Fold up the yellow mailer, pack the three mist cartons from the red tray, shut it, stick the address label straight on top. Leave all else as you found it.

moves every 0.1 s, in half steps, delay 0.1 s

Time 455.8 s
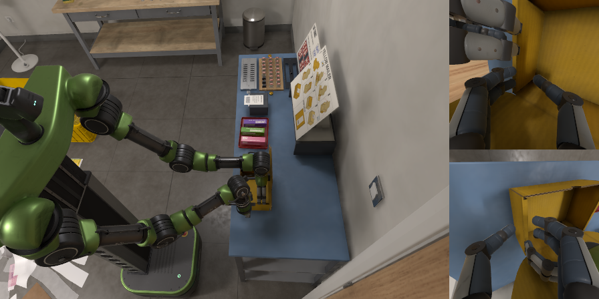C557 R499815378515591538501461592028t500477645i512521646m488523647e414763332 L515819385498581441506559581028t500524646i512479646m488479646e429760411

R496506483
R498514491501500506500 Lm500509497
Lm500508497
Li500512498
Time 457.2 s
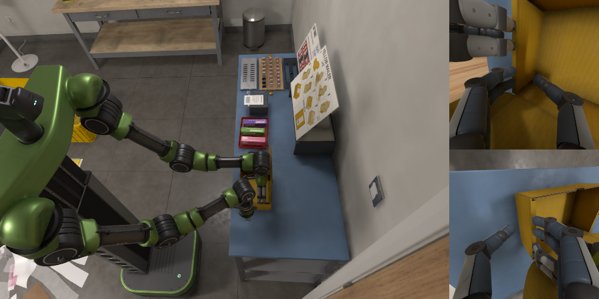C557 R499817376507591540503460592028t500477645i512521646m488523647e418761331 L515819386498581441506559581028t500524646i512479646m488479646e429760412

R499520496
R499522494i500500501 Lm500504499
R499524494m500499499
R499524496 Li500508499
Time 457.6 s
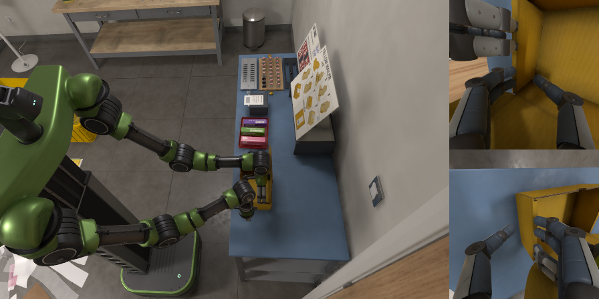C557 R499818375507591541502459591030t500477645i512524646m488524647e418761331 L515819386498581441506559581028t500524646i512479646m488479646e429760412

Rm500497499 Lm500503499
Ri500496501
Ri500495501m500495499
Ri500494502m500495500 Li500507499m500502500
Rm500494500
Ri500493502
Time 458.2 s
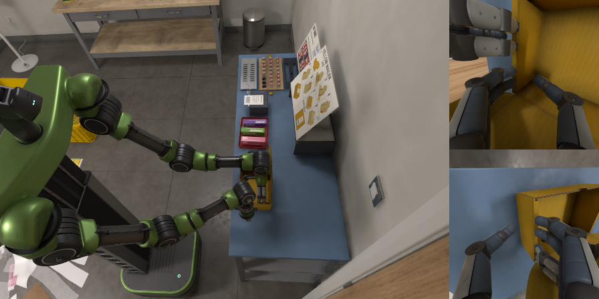C557 R499818375507590542502458591031t500477645i512525646m488525647e418761331 L515819386498581441506559581028t500524646i512478646m488479646e429760412

Ri500493501m500494499 Li500507499
R497522497i500492501m500493499 Lm500502499
R497526495 Li500507499
R497530493 Lm500501499
Ri500492500m500493499 Li500507499
hold
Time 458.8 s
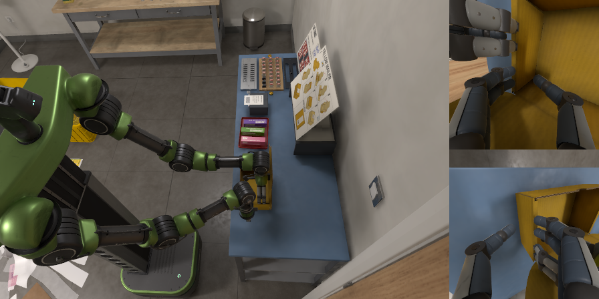C557 R499818375507590542502457590030t500477645i512524647m488524647e418761331 L515819386499581441506559581029t500524646i512478647m488478646e429760412

Ri500491500 Lm500502500
Ri500490500m500492498 Li500507499
Lm500502500
Ri500489500m500491498
Lm500501500
hold
R497526497t500497500i500491500m500493498 L496512501t500508500i500498500m500492500
R498518500 L496508501t500517500i500487500m500481500
R498512501m500494498 L496504499t500524500i500476500m500470499
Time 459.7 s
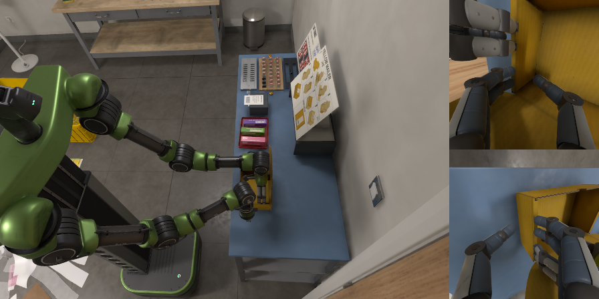C557 R499818375507590543502457590030t500477645i512524647m488524647e418761330 L515819386499581442506558581031t500525646i512477647m488477646e429760412

R497506503i500492500 L500494500502498500500t500526500i500465499m500470499
R497498503i500493500 L502484500t500527499i500465498m500473499
R498488501m500496499 L502478500t500527499i500471499m500477500
R494476490 L496470509t500524496i500479496m500479497
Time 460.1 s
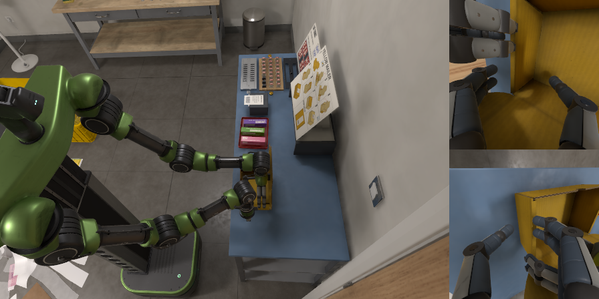C557 R499818376507591542502458591030t500474645i512522647m488521646e418761331 L515819386498582442505558582095t500555646i512443647m488443646e429760411

R489462471i500497499m500501500 L485456527t500522493i500481493m500479493
R478458445498504500500i500502499m500504501 L473446543504498499500i500487494
R468466420499508498500i500506500m500505501 L461446550511492498500
R458480402499512496500i500507500m500504501 L447456551524480495500t500503498
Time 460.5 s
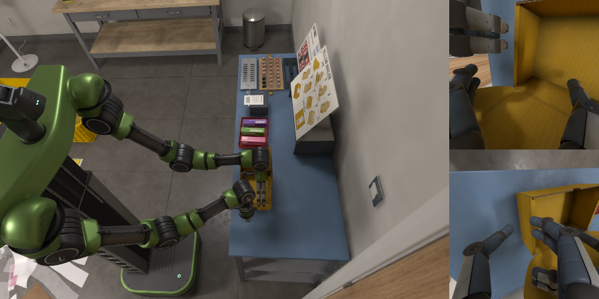C557 R498813372507591540503460591028t500474645i512518646m488520645e416763329 L514813390499582443505557582126t500583640i512418641m488418641e427762413

R452492390499516494500 L433468550537468490500
R451498386499516494500 L421476547545458484500
R450500383497518493500 L413482545547454476500
R450502383497518493500 L411484545544454471500
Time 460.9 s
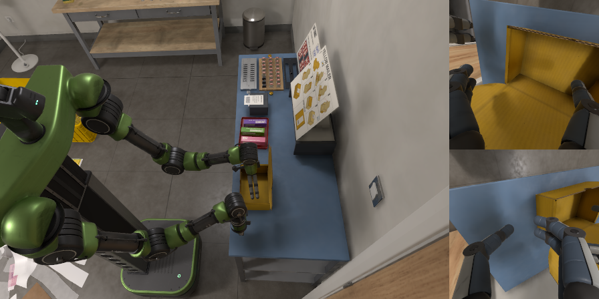C557 R492810355513591539509460591033t500474645i512524646m488524646e406770320 L504807399511590459494542590126t500586638i512415640m488415640e415769413

R449502385497518493500 L411486547540458470500
R449502385497518493500 L418492552535462475500
R449502385497518493500 L426500562530468485500
R451502386497518493500 L439514574523476497500
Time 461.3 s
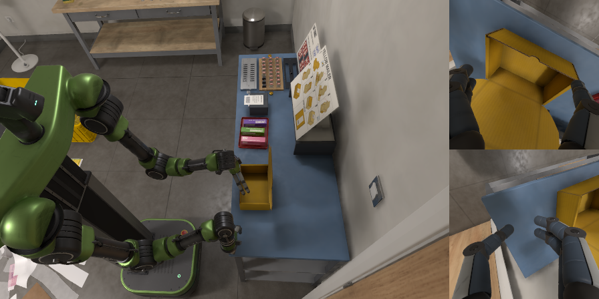C557 R484811336521591536517460590033t500474645i512524646m488524646e394776312 L490804408533593486475522594126t500586638i512415640m488415640e396777412

R451502386497518493500 L453526585519484509500
R451502386497518493500 L467530578511490513500
R451500386497518493500 L480520551
R459500406497514493500 L491510522503498505500
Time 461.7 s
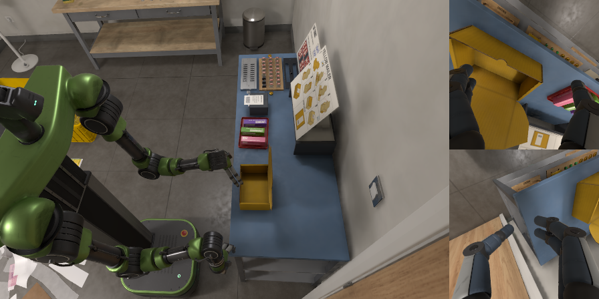C557 R476811316528590533525460588033t500474645i512524646m488524646e382779307 L482807421533594501464511593126t500586638i512415640m488415640e388779414

R473500442
L498500500
hold
hold
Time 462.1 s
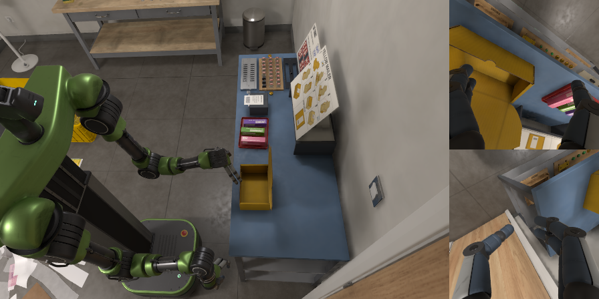C557 R471811304533589530529460587033t500474645i512524646m488524646e375780306 L480809424531595503463509593126t500586638i512415640m488415640e387779415

hold
hold
hold
hold
hold
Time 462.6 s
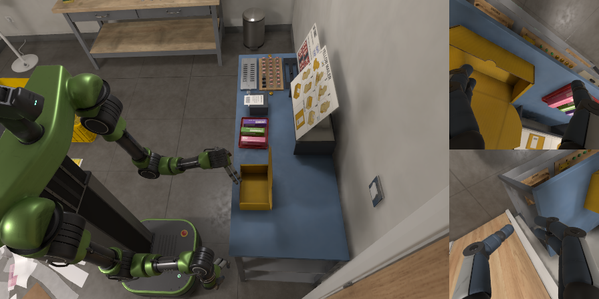C557 R471811304533590530529460587033t500474645i512524646m488524646e375780306 L481809424531595503463509593126t500586638i512415640m488415640e387779415

R498500501
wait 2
R498496500 L498496500
R498484500e502486500 L498484500e502486500
R498468500e502468500 L498468500e502468500
R498450500e502452500 L498450500e502452500
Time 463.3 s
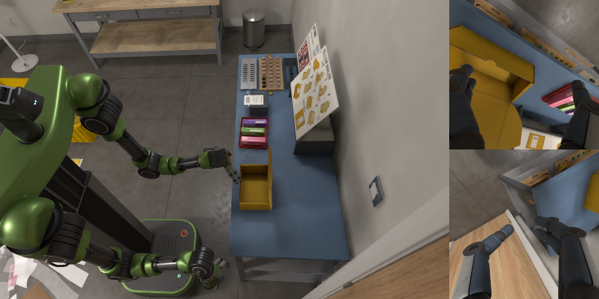C557 R471810304533590530529460587033t500474645i512524646m488524646e375779306 L481807424531595503463509593126t500586638i512415640m488415640e388778415

R498436500e506446499 L498436501e504446499
R498434500e506446499 L498434501e504446499
R498438500e506446499 L498440501e504446499
R498446501e502446500 L498446500e502446499
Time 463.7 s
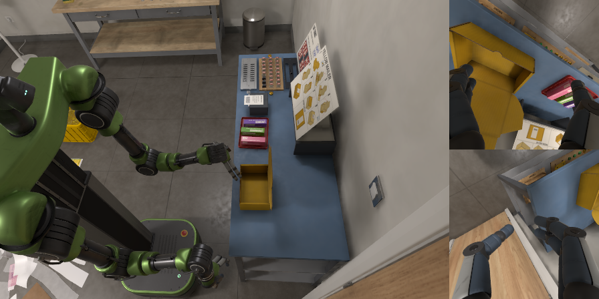C557 R471800304533590530529460587033t500474645i512524646m488524646e375771306 L481797424531595503463509593126t500586638i512415640m488415640e388770415

R498446501e502446500 L498446500e502446500
R498446501e502446500 L498446500e502446500
R498446500e502446500 L498446500e502446500
R498448500e502446500 L498448500e502446500
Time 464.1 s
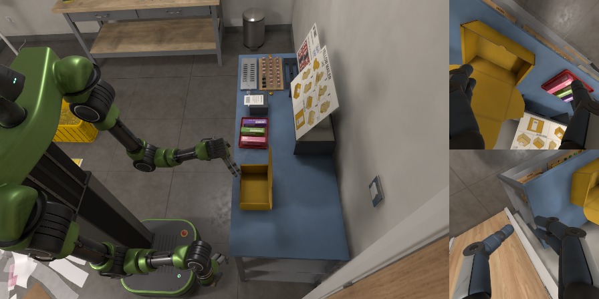C557 R471791304533590530529460587033t500474645i512524646m488524646e375762306 L481788424531595503463509593126t500586638i512415640m488415640e388761415

R498454500e500446500 L498452500e500446500
R498464500e498452500 L498464500e498452500
hold
hold
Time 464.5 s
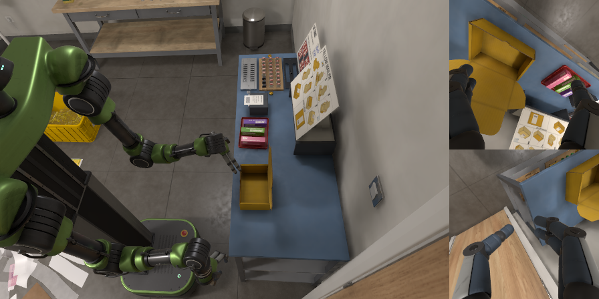C557 R471784304533590530529460587033t500474645i512524646m488524646e375753306 L481781424531595503463509593126t500586638i512415640m488415640e388752415

hold
hold
B501501500
B504508500
B509520500
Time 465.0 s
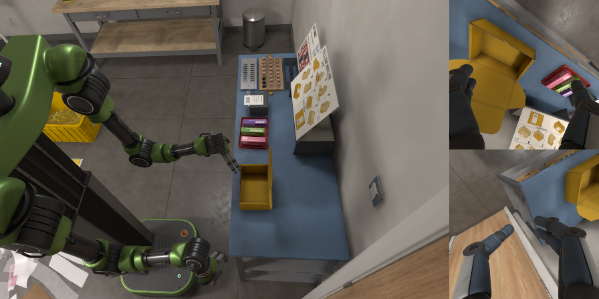C557 R471783304533590530529460587033t500474645i512524646m488524646e375752306 L481781424531595503463509593126t500586638i512415640m488415640e388751415

B515533500
B520544499
B523552499
B526557500
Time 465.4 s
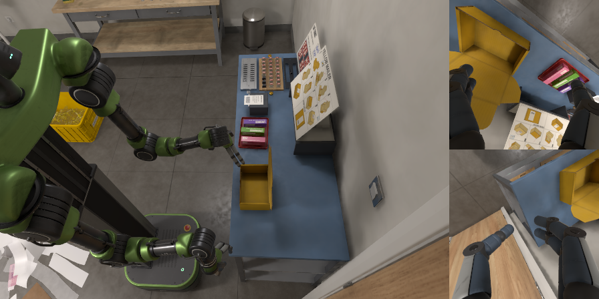C557 R476783315533589530529460587033t500474645i512524646m488524646e381752318 L486780435531595503463509593126t500586638i512415640m488415640e394751427

B527559500
B526557499
B524553499
L495496497 B521546500
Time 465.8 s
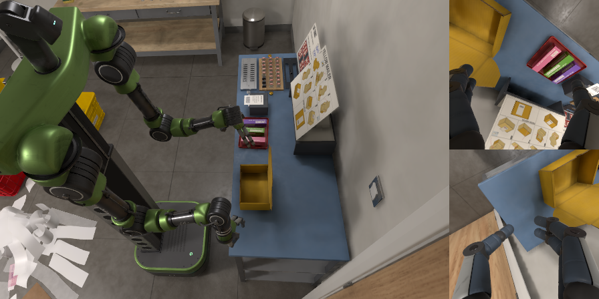C557 R489783340533590530529461587033t500474645i512524646m488524646e393752342 L499781460531595502464509593126t500586638i512415640m488415640e406751450

B517536500
B511525500
B505512500
hold
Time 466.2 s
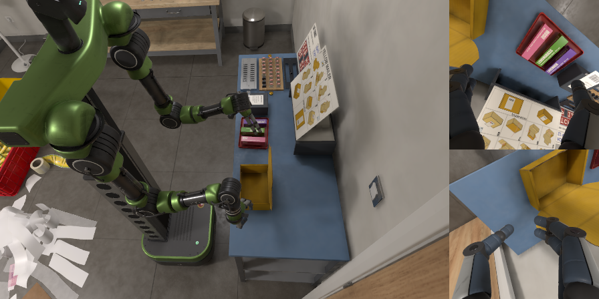C557 R497783356533590529529461587033t500474645i512524646m488524646e401752357 L507781476531595502464510593126t500586638i512415640m488415640e414751466

hold
hold
hold
hold
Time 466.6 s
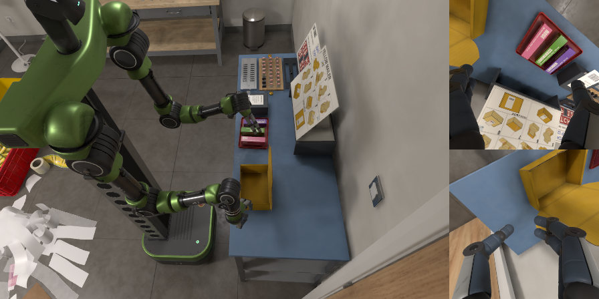C557 R496783355533589530529460587033t500474645i512524646m488524646e401752358 L507780475531595503464509593126t500586638i512415640m488415640e414751467

hold
hold
hold
hold
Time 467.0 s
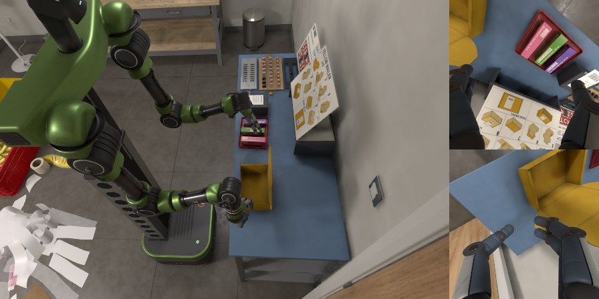C557 R497783356533590530529460587033t500474645i512524646m488524646e401752358 L508781476531595503464509593126t500586638i512415640m488415640e414751467

hold
hold
hold
L503526530497476493500
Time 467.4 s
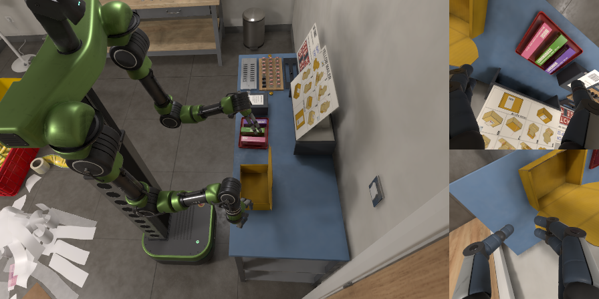C557 R497783356533590530529460587033t500474645i512524646m488524646e401752358 L507781475531595503464509593126t500586638i512415640m488415640e414751467

L507552557494450488500
L510572580493430486500
L510576587493424488500
L512578587490424491500
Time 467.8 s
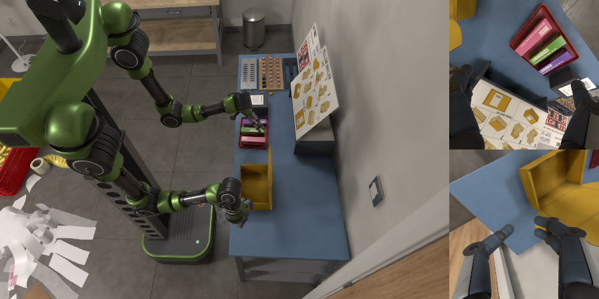C557 R497783356533590530529460587033t500474645i512524646m488524646e401752358 L509788483534594507445514582126t500586638i512415640m488415640e415751468

L512578587489424493500
L514578588491424496500
L514576588490424500500
L514576588490424498500
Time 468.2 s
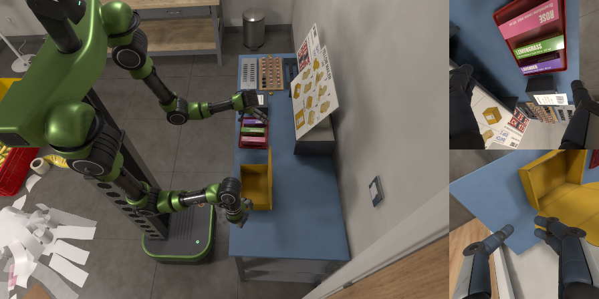C557 R497783356533590530529460587033t500474645i512524646m488524646e401752358 L511801498533593517416520550126t500586638i512415640m488415640e422749471

L513572583491426496500
L507550559495448497500
hold
L498506508
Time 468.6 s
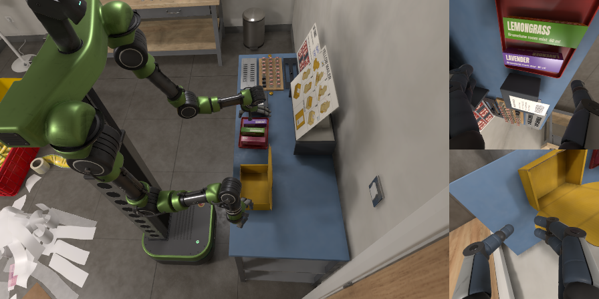C557 R497783356533590530529460587033t500474645i512524646m488524646e401752358 L514813512525594524403523511126t500586638i512415640m488415640e433745477

L498498500500498500500
hold
hold
L502512500494500515500
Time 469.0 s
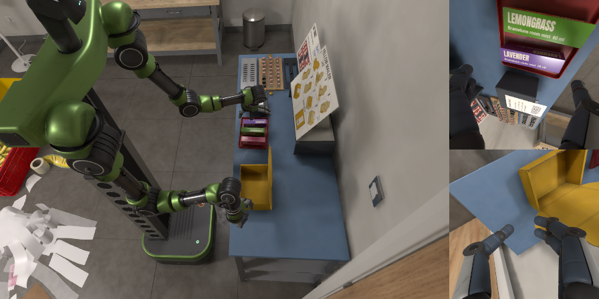C557 R497783356533590530529460587033t500474645i512524646m488524646e401752358 L514814513524594525403523507126t500586638i512415640m488415640e434744477

L504526501489500530500
L506536501484500541500
L504540501485500538500
L500542500490500524500
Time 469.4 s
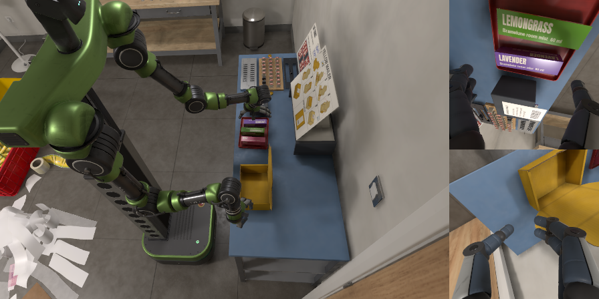C557 R497783356533590530529460587033t500474645i512524646m488524646e401752358 L514818513512597520401511506126t500586638i512415640m488415640e444739480

L496544499
L492542498
L494534499
L496524499
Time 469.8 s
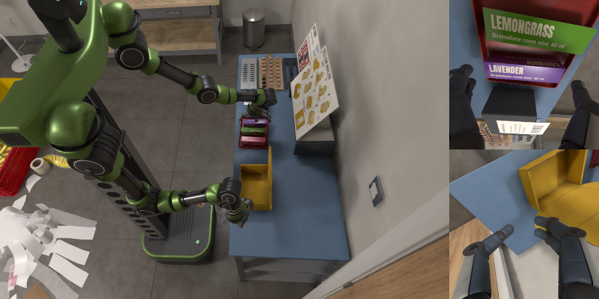C557 R497783356533590530529460587033t500474645i512524646m488524646e401752358 L514826513501599516400500506126t500586638i512415640m488415640e457729484

L499514498
hold
hold
L496498499
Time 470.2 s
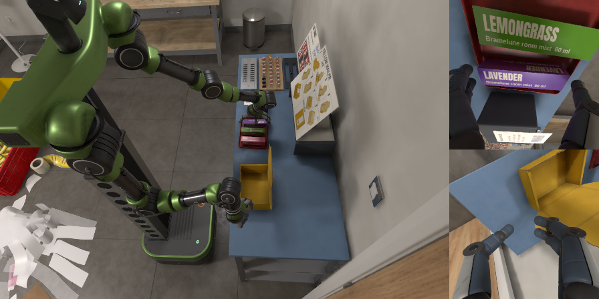C557 R497783356533590530529460587033t500474645i512524646m488524646e401752358 L514830513501599516400500506126t500586638i512415640m488415640e462724485

hold
hold
hold
hold
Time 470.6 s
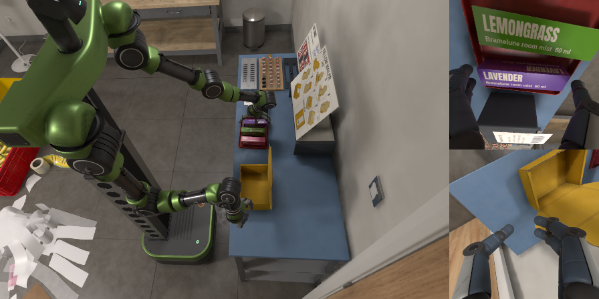C557 R497783356533590530529460587033t500474645i512524646m488524646e401752358 L514830513501599516400500506126t500586638i512415640m488415640e463724485

hold
L496496499
L494494499
hold
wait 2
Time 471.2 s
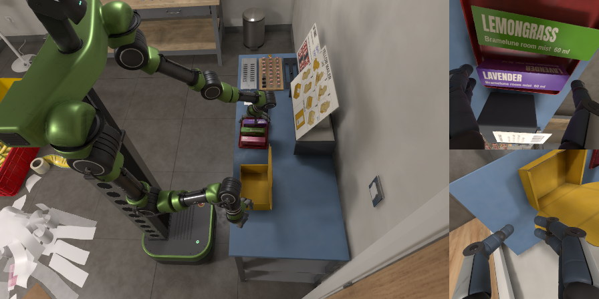C557 R497783356533590530529460587033t500474645i512524646m488524646e401752358 L514829513501599516400500506126t500586638i512415640m488415640e461725485

hold
Lt500498502i500504503m500504503
Lt500490507i500512507m500512507
Lt500489507i500512507
Lt500487505i500513504m500512504
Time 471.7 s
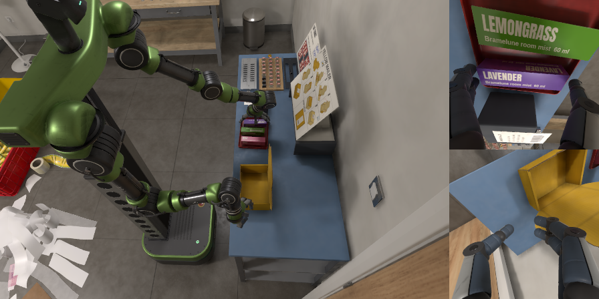C557 R497783356533590530529460587033t500474645i512524646m488524646e401752358 L514829513501599516400500506126t500581642i512421644m488421644e461726485

Lt500494502i500501500m500499500
L496498499i500501500m500500501
Lt500493503i500504502m500503502
Lt500492503i500508503m500507502
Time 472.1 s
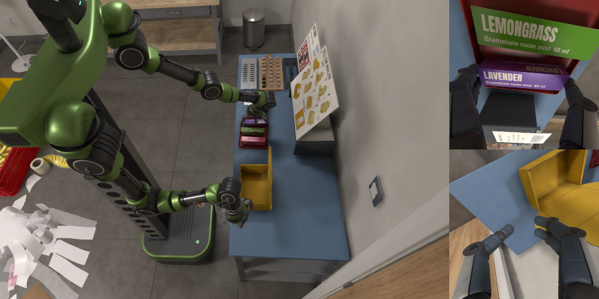C557 R497783356533590530529460587033t500474645i512524646m488524646e401752358 L514829513501599516400500506126t500575645i512424645m488423645e461726485

L498496500m500506502
L498484500501500496500t500488503i500511504m500509503
L496468499502500492500
L492448498505500487500i500511504
L490426498507502481500
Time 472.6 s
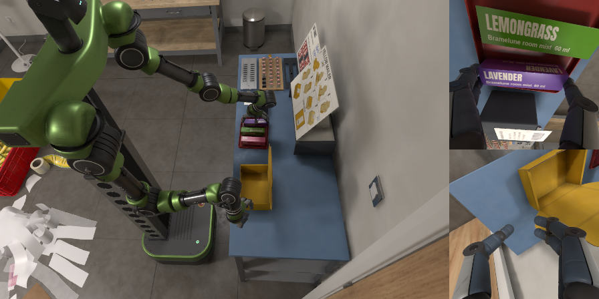C557 R497783356533590530529460587033t500474645i512524646m488524646e401752358 L514828513503599516400502506126t500573645i512425646m488425646e457729484

L476416498507514479500
L449418500504542484500
L420428500503566495500
L404436496507576504500
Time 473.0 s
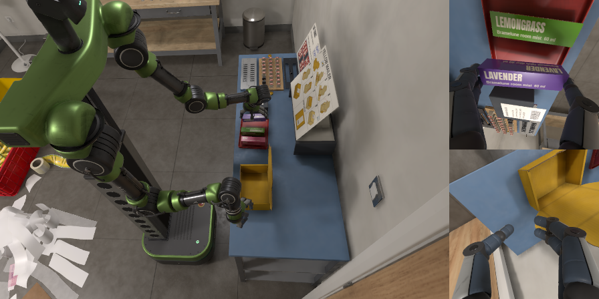C557 R497783356533590530529460587033t500474645i512524646m488524646e401752358 L511815513514597518402512514126t500573645i512426646m488426646e438742479

L413448476512570509500
L443466437512558509500
L472482399507550506500
L492494375503544503500
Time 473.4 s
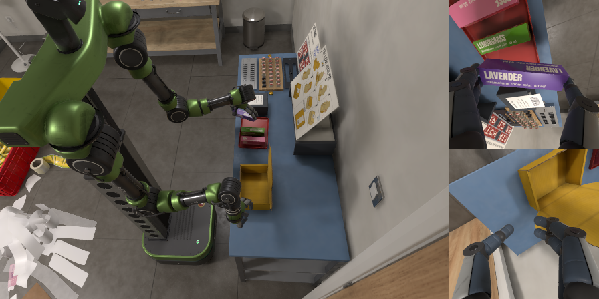C557 R497783356533590530529460587033t500474645i512524646m488524646e401752358 L498806509519597516415508552126t500574645i512426646m488426646e418750473

L498498368502542500500
L499498366500542500500
L498498368500542500500
L498498368498542500500
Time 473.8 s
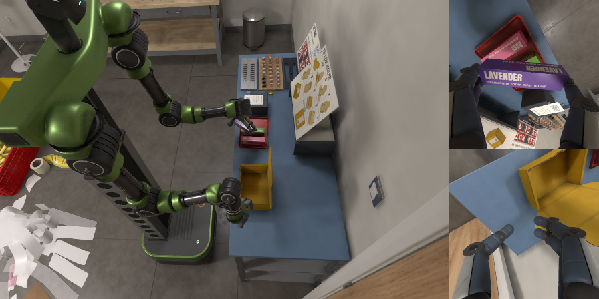C557 R497783356533590530529460587033t500474645i512524646m488524646e401752358 L497806488521597514430505572126t500573645i512426646m488426646e411751468

L498498368498544501500
L500498367494546507500
L502496367494546509500
L501498367499542506500
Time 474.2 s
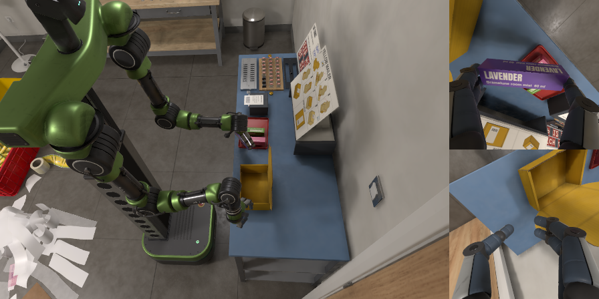C557 R497783356533590530529460587033t500474645i512524646m488524646e401752358 L497806466523597507451505587126t500573645i512426646m488426646e409751466

L500498367503538503500
L504498369503538503500
L518498373503536507500
L539500380502534511500
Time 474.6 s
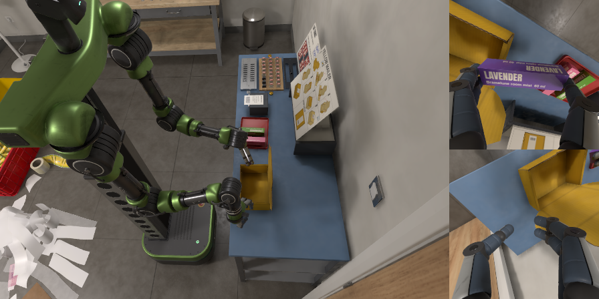C557 R497783356533590530529460587033t500474645i512524646m488524646e401752358 L498806443521598503472503596126t500573645i512426646m488426646e413751461

L559502387502530509500
L575502392501528506500
L578502393500526502500
L578502395500524500500
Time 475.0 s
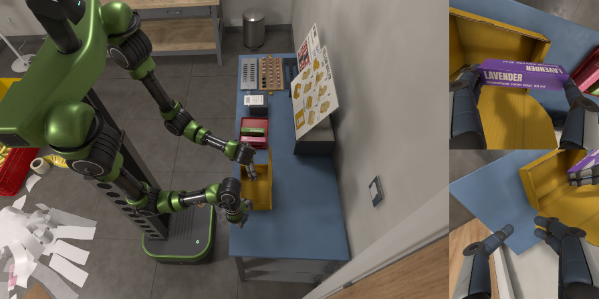C557 R497783356533590530529460587033t500474645i512524646m488524646e401752358 L506806423516599502490500600126t500573645i512426646m488426646e426746451

L565502406500522500500
L541500440
L519498472498508500500
hold
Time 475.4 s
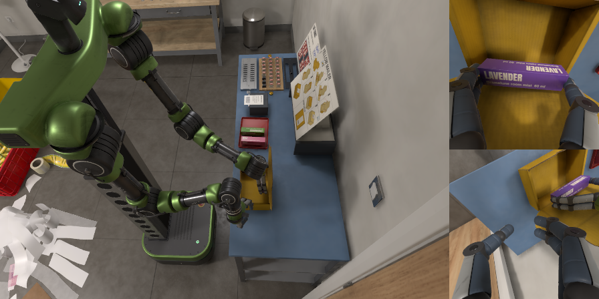C557 R497783356533590530529460587033t500474645i512524646m488524646e401752358 L518807407515599500503499600126t500573645i512426646m488426646e439737439

hold
hold
L497498503
hold
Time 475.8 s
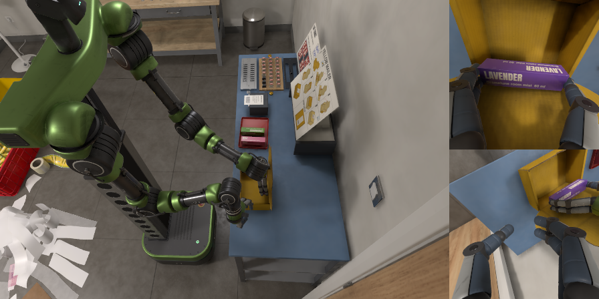C557 R497783356533590530529460587033t500474645i512524646m488524646e401752358 L519807406515599499504500600126t500573645i512426646m488426646e440737439

L498508501t500490504i500511504m500507503
L498532501
L497558503
L497574503
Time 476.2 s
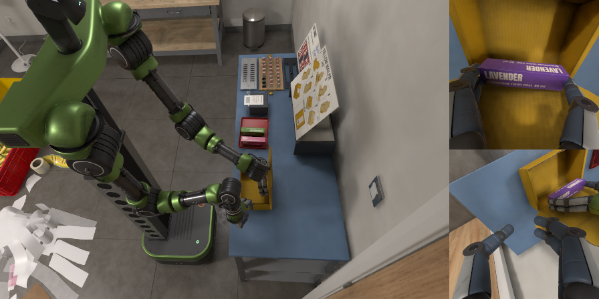C557 R497783356533590530529460587033t500474645i512524646m488524646e401752358 L519810406515599499504500600126t500574645i512426646m488426646e440737438

L498578501
L498574501
L498566501
L498552501
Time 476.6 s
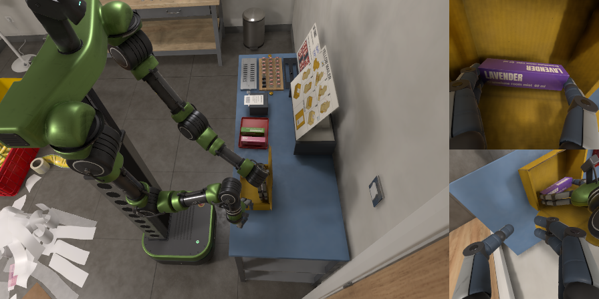C557 R497783356533590530529460587033t500474645i512524646m488524646e401752358 L519823407515599499504500600126t500574645i512426646m488426646e444733436

L498534501
L498516501
hold
Lt500489504m500506502
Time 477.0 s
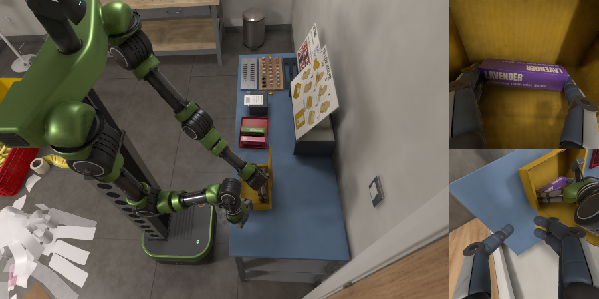C557 R497783356533590530529460587033t500474645i512524646m488524646e401752358 L519829407515599499504500600126t500574645i512426646m488426646e450727432

hold
hold
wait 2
L499498504
L499498506
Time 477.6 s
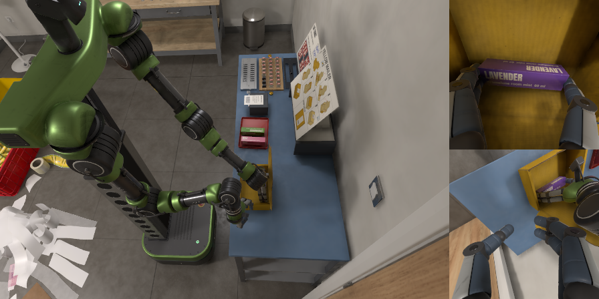C557 R497783356533590530529460587033t500474645i512524646m488524646e401752358 L519829407515599499504500600126t500574645i512426646m488426646e450727432

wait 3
Lt500491503i500510504m500505502
Lt500496502i500504502m500502501
Lt500501500i500499500m500499500
Lt500502500i500499499m500498499
Lt500502499i500498499m500497498
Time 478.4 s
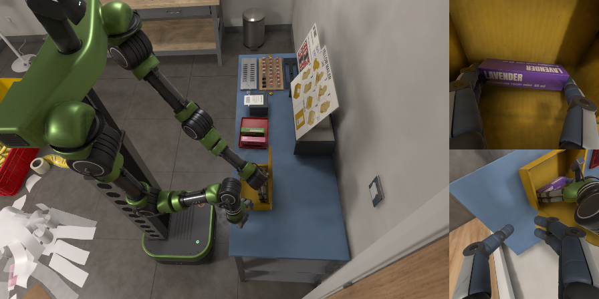C557 R497783356533590530529460587033t500474645i512524646m488524646e401752358 L519829407515599499504500600126t500576645i512424646m488424646e450727432

Lt500503498i500497498m500496497
Lt500510494i500490494m500491494
Lt500510494
Lt500507496i500494496
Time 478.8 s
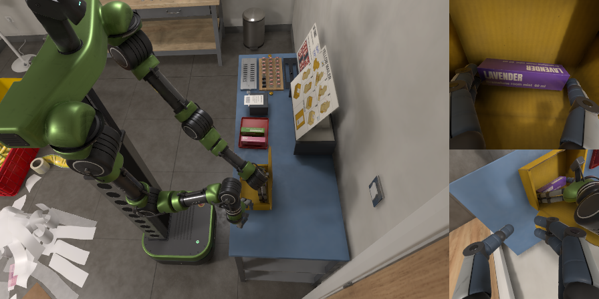C557 R497783356533590530529460587033t500474645i512524646m488524646e401752358 L519829407515599499504500600126t500583641i512418642m488418642e450727432

hold
L498496501
L498476501
L498448501t500499500
